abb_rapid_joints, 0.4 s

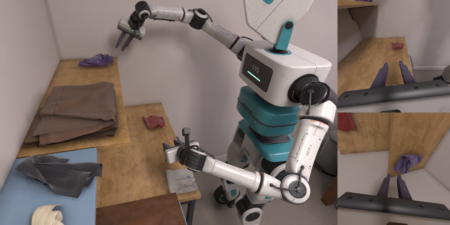R joints 123 32 -120 53 -98 79 -68, 691 -443 1218, 45 -47 -76, 87 4 49, 24. L joints 35 36 -36 89 -81 64 -57, 512 63 937, 12 -87 -49, -98 -17 6, 41. Torso joints 402. Base. Camera 677 756 1575, -18 -81 -55, -98 20 3
T_ROB_R: MoveAbsJ [122.6,31.6,-119.7,53.3,-97.5,78.8,-67.7], vmax, fine, tool0;
T_ROB_R: g_MoveTo 23.9;
T_ROB_L: MoveAbsJ [35.0,36.2,-36.2,89.3,-81.3,64.5,-57.3], vmax, fine, tool0;
T_ROB_L: g_MoveTo 40.8;
Set_torso [401.8];
Set_base [0.0,0.0,0.0];

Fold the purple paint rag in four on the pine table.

T_ROB_R: MoveAbsJ [121.3,31.9,-119.9,51.0,-98.4,76.8,-68.7], vmax, fine, tool0;
T_ROB_L: MoveAbsJ [35.0,35.1,-36.1,88.3,-81.2,64.3,-62.1], vmax, fine, tool0;
Set_base [0.2,0.0,0.0];
